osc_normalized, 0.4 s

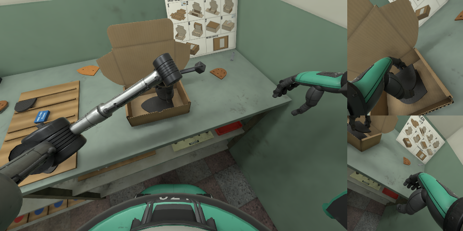R 388 -359 150, 0 0 -100, 95 30 0, 60, tips 15 9 124, 21 85 126, 4 84 125, -13 85 122, -27 87 109. L 505 32 70, 1 1 -100, -96 -29 -1, 67, tips 15 -6 125, 24 -88 126, 6 -88 125, -10 -42 56, -22 -42 51. Base. Head 0 50. Camera 123 -1 478, 55 0 -84, 0 -100 0

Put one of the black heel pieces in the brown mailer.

[0.000, 0.000, 0.000, 0.000, 0.000, 0.000, -0.25, 0.000, 0.000, 0.000, 0.000, 0.000, 0.000, 0.000, 0.000, 0.000, 0.000, 0.000, 0.000, 0.000, 0.000, 0.000, 0.001, 0.002, -0.233, 0.000, 0.000, 0.000, -0.09, 0.000, 0.000, 0.000, 0.000, 0.000, 0.000, 0.000, 0.000, 0.000, 0.000, 0.000, 0.000, 0.000, 0.000, 0.000, 0.000, 0.000, 0.000, 0.000, 0.000]
